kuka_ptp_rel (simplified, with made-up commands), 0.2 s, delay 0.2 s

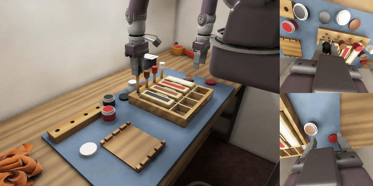R joints 25 36 44 96 0 3 -25, 342 -319 918, 1 0 -100, 0 -100 0, 70. L joints -21 46 29 75 0 29 22, 471 30 963, 0 0 -100, 1 -100 0, 27. Torso joints 867. Base. Camera -7 579 1276, 56 -66 -50, -77 -64 -2

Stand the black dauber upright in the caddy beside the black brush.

L: PTP_REL {A1 -0.06, A2 0.45, A3 0.09, A4 -0.28, A5 -0.01, A6 -0.27, A7 0.07}
L: GRIP(0.0)
